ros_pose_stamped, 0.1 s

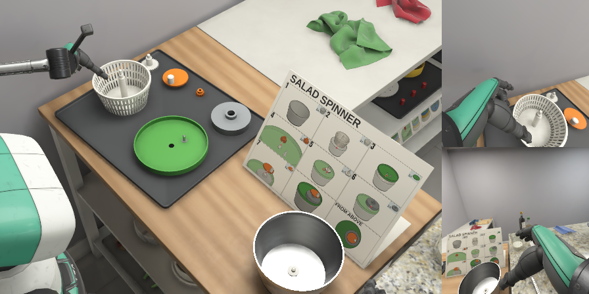R 481 -305 1242, 38 69 -62, 92 -20 34, 96, tips 15 -12 123, 21 106 124, 4 106 125, -13 107 122, -28 104 102. L 344 622 1061, 58 16 -80, 24 -97 -2, 72, tips 15 12 123, 16 -105 124, 6 -44 75, -10 -40 66, -21 -39 60. Base. Camera 149 -546 2035, 30 58 -76, 90 -44 1
right_pose: {position: {x: 0.4810, y: -0.3052, z: 1.2422}, orientation: {x: -0.651, y: -0.620, z: -0.417, w: 0.133}}
right_gripper: {position: 0.0960}
right_thumb: {thumb_x: 0.0150, thumb_y: -0.0120, thumb_z: 0.1231}
right_index: {index_x: 0.0211, index_y: 0.1056, index_z: 0.1242}
right_middle: {middle_x: 0.0039, middle_y: 0.1063, middle_z: 0.1253}
right_ring: {ring_x: -0.0125, ring_y: 0.1067, ring_z: 0.1216}
right_little: {little_x: -0.0281, little_y: 0.1044, little_z: 0.1022}
left_pose: {position: {x: 0.3443, y: 0.6225, z: 1.0610}, orientation: {x: -0.942, y: -0.112, z: -0.313, w: 0.049}}
left_gripper: {position: 0.0717}
left_thumb: {thumb_x: 0.0151, thumb_y: 0.0123, thumb_z: 0.1230}
left_index: {index_x: 0.0157, index_y: -0.1053, index_z: 0.1238}
left_middle: {middle_x: 0.0064, middle_y: -0.0436, middle_z: 0.0747}
left_ring: {ring_x: -0.0096, ring_y: -0.0397, ring_z: 0.0664}
left_little: {little_x: -0.0212, little_y: -0.0389, little_z: 0.0602}
base: {forward: 0.0000, left: 0.0000, turn_left: 0.000}

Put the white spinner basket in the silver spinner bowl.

right_pose: {position: {x: 0.4809, y: -0.3052, z: 1.2423}, orientation: {x: -0.651, y: -0.620, z: -0.417, w: 0.133}}
left_pose: {position: {x: 0.3528, y: 0.6216, z: 1.0507}, orientation: {x: -0.942, y: -0.111, z: -0.312, w: 0.050}}
left_gripper: {position: 0.0670}
left_thumb: {thumb_x: 0.0151, thumb_y: 0.0093, thumb_z: 0.1240}
left_index: {index_x: 0.0147, index_y: -0.0973, index_z: 0.1258}
left_middle: {middle_x: 0.0065, middle_y: -0.0436, middle_z: 0.0746}
left_ring: {ring_x: -0.0096, ring_y: -0.0398, ring_z: 0.0663}
left_little: {little_x: -0.0206, little_y: -0.0382, little_z: 0.0608}
